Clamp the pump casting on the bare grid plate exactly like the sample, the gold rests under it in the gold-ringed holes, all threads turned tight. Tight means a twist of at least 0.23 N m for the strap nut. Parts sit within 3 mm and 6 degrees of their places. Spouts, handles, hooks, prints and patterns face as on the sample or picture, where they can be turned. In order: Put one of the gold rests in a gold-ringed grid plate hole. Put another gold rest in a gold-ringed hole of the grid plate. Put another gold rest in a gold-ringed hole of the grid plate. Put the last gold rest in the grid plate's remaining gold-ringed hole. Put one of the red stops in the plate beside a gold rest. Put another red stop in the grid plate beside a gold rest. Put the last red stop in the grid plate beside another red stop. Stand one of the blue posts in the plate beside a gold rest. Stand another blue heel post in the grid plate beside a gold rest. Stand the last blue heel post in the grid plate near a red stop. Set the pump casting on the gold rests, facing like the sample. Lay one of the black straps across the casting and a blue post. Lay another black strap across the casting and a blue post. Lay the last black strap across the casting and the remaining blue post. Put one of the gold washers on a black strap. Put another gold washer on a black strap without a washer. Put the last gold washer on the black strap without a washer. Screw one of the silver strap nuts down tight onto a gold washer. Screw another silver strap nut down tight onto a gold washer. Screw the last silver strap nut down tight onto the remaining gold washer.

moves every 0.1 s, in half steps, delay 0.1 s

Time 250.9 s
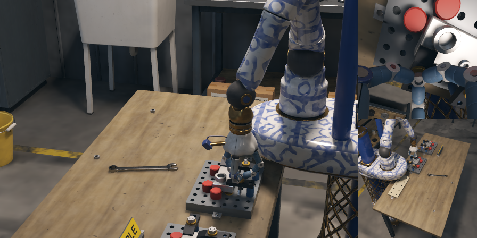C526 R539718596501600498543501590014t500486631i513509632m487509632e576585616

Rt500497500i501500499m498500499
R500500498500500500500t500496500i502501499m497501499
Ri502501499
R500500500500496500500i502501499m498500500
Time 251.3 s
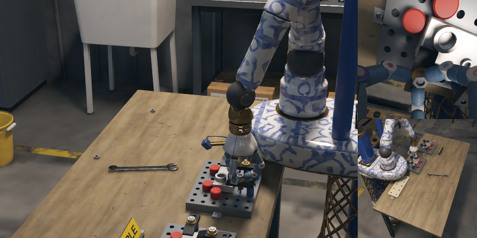C526 R539718596500600498545501589020t500482631i515510631m484510631e576586615

R501498504502472500500t500499500i501500500
R503496508504444500500
R503496506502418500500t500498501i501500501m500500501
R502498502500398500500i501500501m499501501
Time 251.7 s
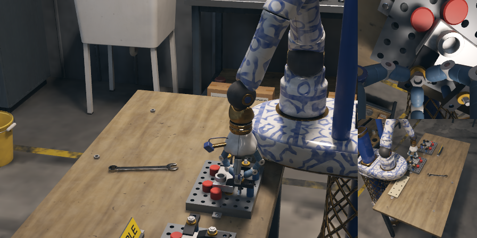C526 R539718597500600500517500599023t500481631i517510631m483510631e575585616

R500500500500392500500i501500501
R500500500500392500500t500499501
R500500500500392498500
R500500500500390498500
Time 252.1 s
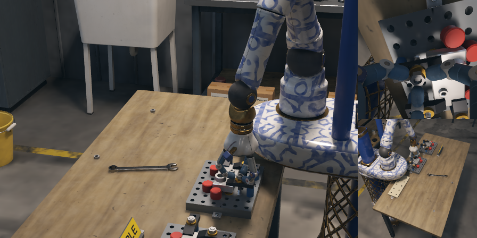C526 R539718597499600500439499579025t500479632i518510632m482510632e571584621

R498500500500390498500
R500500500500392498500
R500500500500392498500
R500500500500392498500
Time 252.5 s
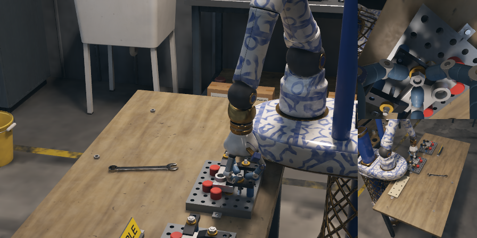C526 R539718597500600501400500508026t500479633i518510632m482511632e565583625

R500498500500392498500
R500498500500390498500
R500500500500392498500
R500500500500392498500
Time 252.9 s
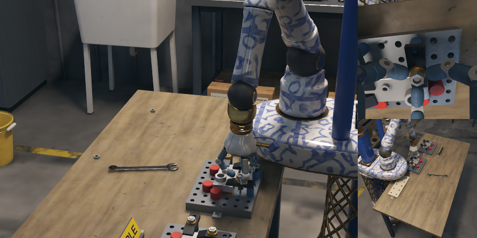C526 R539717597500600501428500431026t500479633i518510632m482511632e561583629

R500500500500392498500
R500500500500392498500
R500500500498390498500
R500500500498390498500
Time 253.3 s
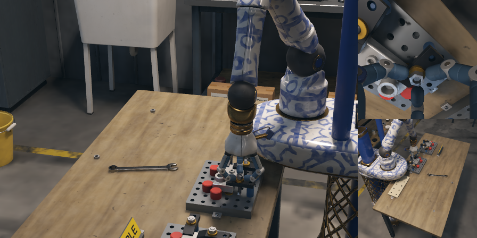C526 R539717596500600501502501400026t500479633i518510632m482511632e555584633

R500500502500392500500
R500500502500392500500
R500500500500390498500
R500500502500390498500
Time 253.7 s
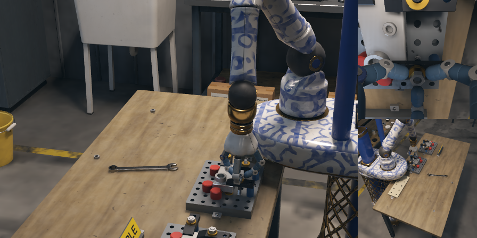C526 R539717597500600500576500435026t500479633i518510632m482511632e549585638

R500500502500392500500
R502500500500392500500
R502500500500392498500e475512519
R500500502500392498500
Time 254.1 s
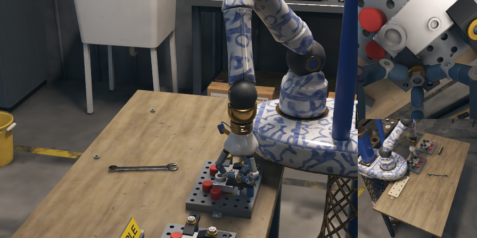C526 R539717597500600500599500513026t500479633i518510632m482511632e543588643

R500500500500390500500
R500500500500394500500t500503500i498499500m502499500
R500498502500410498500t500505500i496498500m504498500
R500498502500430498500t500505500
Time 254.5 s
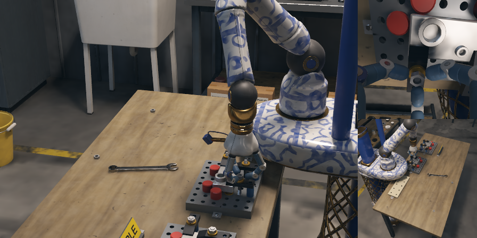C526 R539717597500600500559500580024t500480633i517510632m483510632e537592648

R500500500500462500500t500504500i496498500m504498500
Rt500499500i496498500m504497500
Ri496498500m504497500
R502500500500500500500t500500499i501500500m500499500
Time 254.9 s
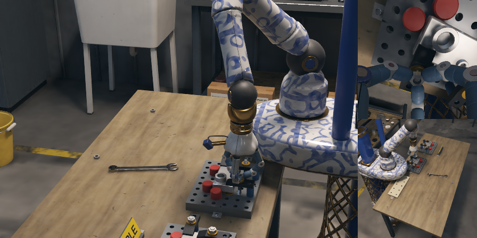C526 R539717597500600500538500593015t500483633i513508633m487508633e534594651

R500500500500504500500t500506497i494497496m506497496
R500500500500528500500t500511494i488493490m512493490
R500500500500556500500t500513492i483490486m516491486
R500498500500582502500i484491487
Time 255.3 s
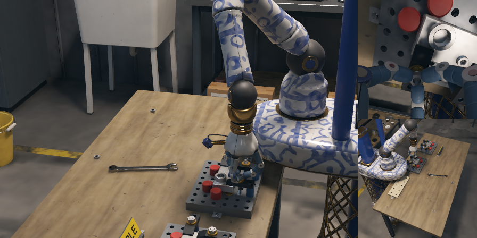C526 R539718597500600500551500586012t500485632i512507632m488507632e535593650

R500498500500602502500
R500498500500608502500i485491488
R500498500500610500500
R500498500500610500500
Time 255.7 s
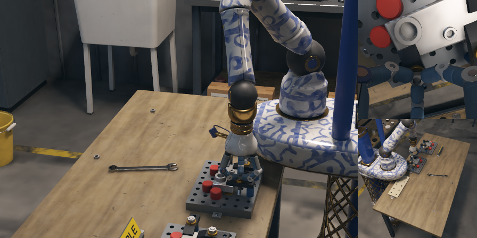C526 R539718597500600500596500527012t500486632i512507632m488507632e541589645

R500498500500608502500
R500498500500608502500
R500498500500610502500
R498498500500610502500
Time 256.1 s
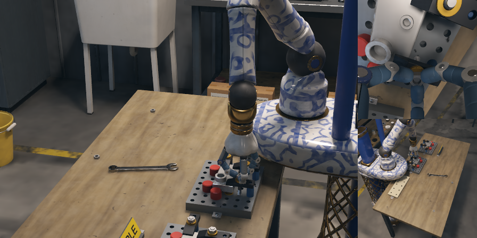C526 R539718597500600500584500446012t500486632i512507632m488507632e547586640

R498498500500610500500
R498498500500608500500
R500498500500608502500
R500498500500610502500
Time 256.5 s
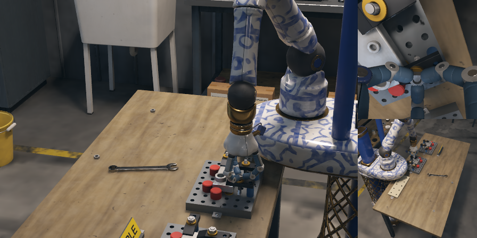C526 R539718597500600500517500401012t500486632i512507632m488507632e552585635

R500498500500610500500
R500498500502608500500
R500498500502608502500
R500498500500610502500
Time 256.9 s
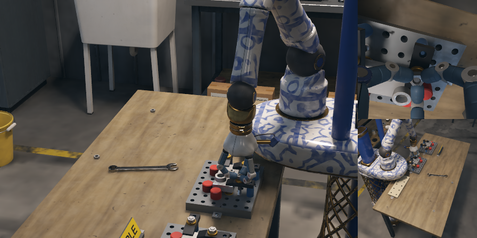C526 R539718597500600501438501422012t500486632i512507632m488507632e558584631

R500498500500608502500
R500498500500608502500
R502498500500608502500
R502498500500610502500
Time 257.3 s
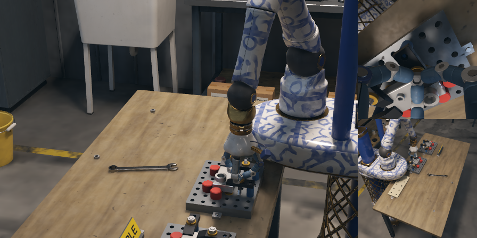C526 R539718597500600500400500494012t500486632i511507632m488507632e563583626

R502498500500608500500
R502498500500608500500
R502498500502608502500
R502498500502608502500
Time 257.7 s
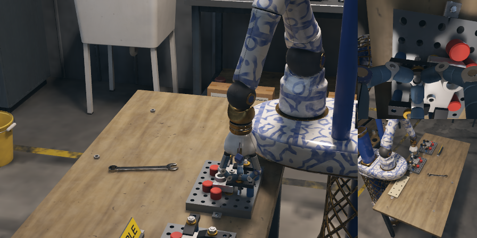C526 R539718597500600500428500570012t500486632i512507632m488507632e567583623

R502498500500608500500
R502498500500610500500
R502498500500606502500t500509494i488493491m512493491
R502498500502590502500t500503498i496498497m504497497
